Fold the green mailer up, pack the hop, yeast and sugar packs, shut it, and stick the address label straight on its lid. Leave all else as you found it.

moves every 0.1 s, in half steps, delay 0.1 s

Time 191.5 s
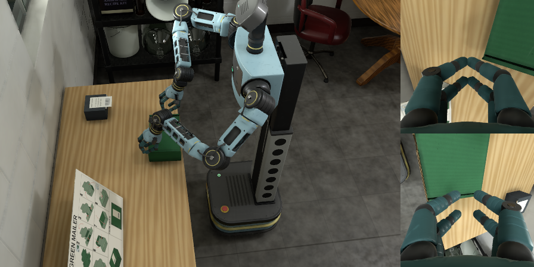C551 R458864591459591494410459486019t518482631i519518631m481518631r481482631e478785664 L436875535459591494588541521000t519506630i519494631m481495631r481508630e518828487

hold
Lm500503498
hold
hold
Li500503498
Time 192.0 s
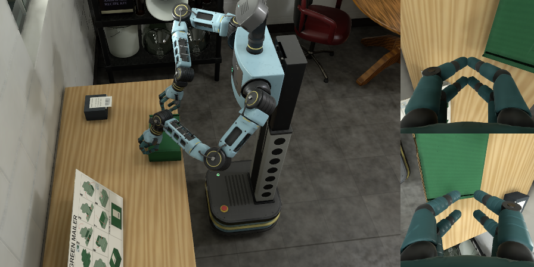C551 R459863590458591494410458486019t518482631i519518631m481518631r481482631e479785664 L438875534458591495588542522000t519507630i519494630m481494630r481508630e519828487

hold
hold
Li500503499
hold
hold
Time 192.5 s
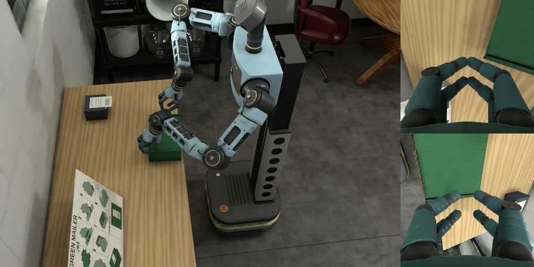C551 R459863590458591494410458486019t518482631i519518631m481518631r481482631e479785664 L438875534458591495588542522000t519506630i519493630m481494630r481508630e519828487

hold
hold
R474508514498500510500 L514494522500504486500
R445516529496500520500 L525490544500510474500
R425522541496502526500 L529488557499514466500
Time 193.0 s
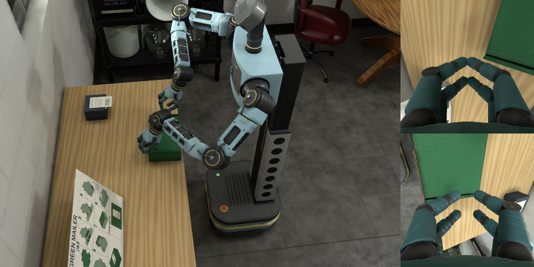C551 R457864591456590494411456487019t518482631i519518631m481518631r481482631e480786666 L438875535461592495590539521000t519506630i519493630m481494630r481508630e517828489

R419522544497502528500 L529490559501514464500
R421522544497502528500e510514522 L529488555501512466500
R423522541497500528500 L531490553503512466500
R429520537496500526500 L531488555503514464500
R433520537496500526500 L533490557503514462500
